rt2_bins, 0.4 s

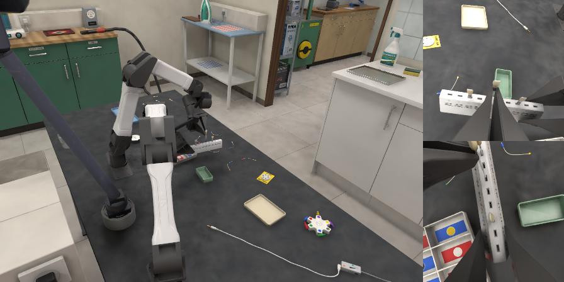R 318 157 85, 52 -1 -85, -3 -100 0, 27. L 379 161 145, -5 -84 -54, -100 6 0, 4. Camera -62 -728 727, 40 75 -53, 89 -45 3

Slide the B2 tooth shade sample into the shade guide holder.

0 128 128 128 128 128 128 181 128 128 127 127 129 127 244
